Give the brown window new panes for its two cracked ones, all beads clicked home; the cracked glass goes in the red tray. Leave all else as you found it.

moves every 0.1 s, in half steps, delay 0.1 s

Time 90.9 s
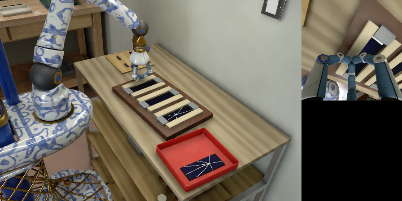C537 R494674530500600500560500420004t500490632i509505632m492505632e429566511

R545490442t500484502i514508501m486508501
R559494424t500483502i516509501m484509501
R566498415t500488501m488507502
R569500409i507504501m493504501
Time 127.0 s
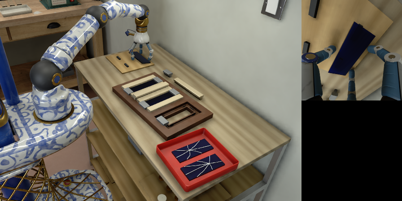C537 R494681602500600500585500553089t500448647i545526646m455527647e446605539

R482500489
R488496492m501497500
R497492497
R504496502m501497500
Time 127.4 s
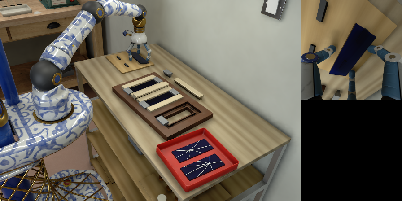C537 R492681601501600500585499553089t500448647i545527646m454527647e443600538

R505500503
R504504502m500499500
R501504501m500501500
R500504500
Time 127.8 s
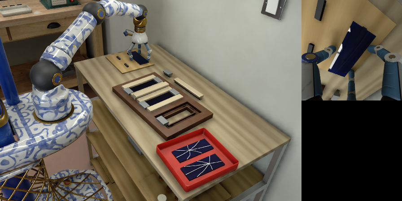C537 R492681601500600500585500553088t500448647i546526646m455525647e444601538

R500502500
hold
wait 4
Rt500505500i495497501m505498500
Rt500511497i490494497m510495496
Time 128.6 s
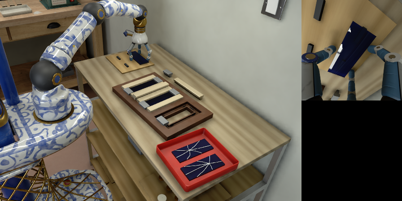C537 R492681601501600500585500553088t500448647i545526646m455526647e444602538

Rt500512495i489494495m510494495
Rt500501500i499499500m501500500
Rt500504501i498497502m502497502
Rt500509501i493493501m507494501
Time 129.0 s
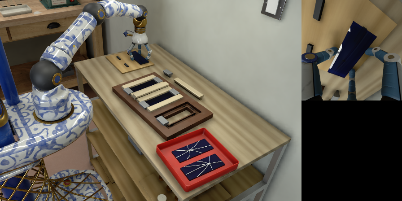C537 R493682601500600500585500553075t500454645i538523645m461524645e444602538

Rt500511499i489492499m510492499
Rt500514498i486490497m513490498
Rt500516497i489490497m511490498
Rt500516496i492490497m509490498
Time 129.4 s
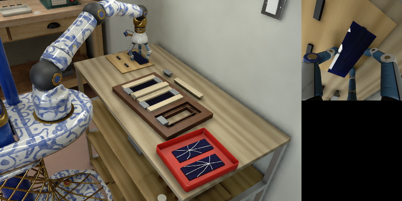C537 R493682601500600500585500553066t500455646i532522646m467522646e444602538

R500494500t500515497i494489498m506490498
R500486500
R500472500i495488498m506489498
R500458500
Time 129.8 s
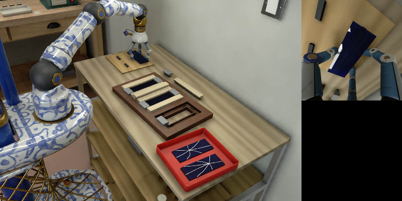C537 R492680601500600500585500553066t500455646i532521646m467522646e444601538

R502446493500498500500m505488498
R507442483500494500500
R514450458500484500500
R526468424499470501500i496489498m504488498
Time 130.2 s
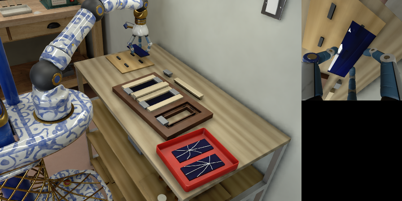C537 R493668599500600501583499556066t500454646i533521646m467521646e443597536

R536482399499462501500
R541492389500458500500
R540498388500458500500i497489498m503489498
R540498385499458501500
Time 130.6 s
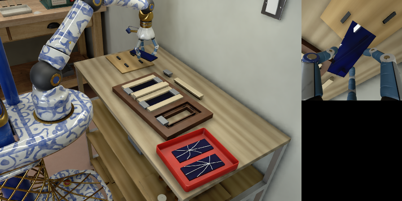C537 R501665576501600501563499578066t500454646i533520646m467520646e444582524

R540498385499458501500
R541498386500458500500
R540498388500456500500
R540498388499456501500e513480451
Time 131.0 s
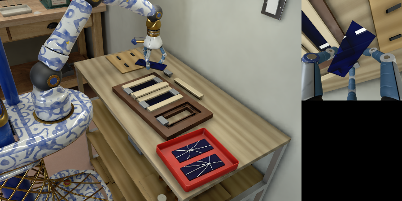C537 R510665551500600501534499594066t500454646i533520646m467520646e447573510

R540498388499458501500
R541498386500458500500
R541498386500458500500
R540498388499458499500
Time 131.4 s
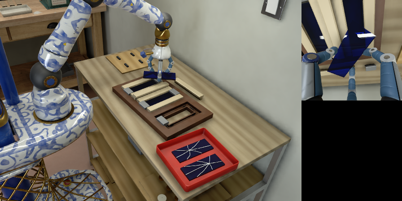C537 R518665525500600501501499600066t500454646i533520646m467520646e451569498

R540498388499456499500
R541500386500456500500
R541500386500458500500
R540500388500458500500
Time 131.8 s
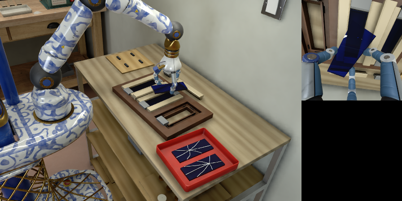C537 R527666500500600501469499595066t500454646i533520646m467520646e455568486

R536506396499460499500
R533520407499464499500
R524532433499474499500
R512540468
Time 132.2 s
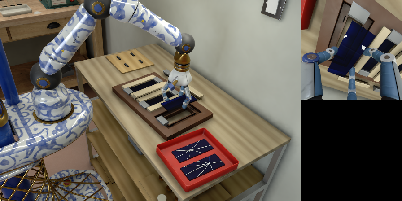C537 R535669478500600500443500582066t500454646i533520646m467520646e461571476

R502532493
R499516501500500500500
R499502501
hold
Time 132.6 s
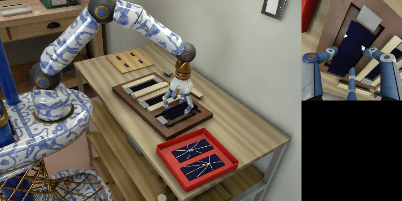C537 R536674476500600500440500580066t500454646i533520646m467520646e464574474

hold
hold
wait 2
R497510500503500492500
R497522500505500485500
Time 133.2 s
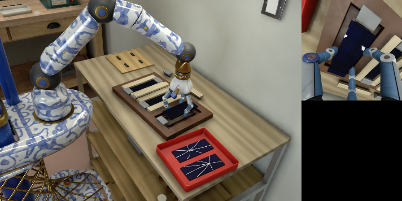C537 R535674476500600500441500580066t500454646i533520646m467520646e464573474

R497522500504500489500
R499518499502500496500
R500510500
hold
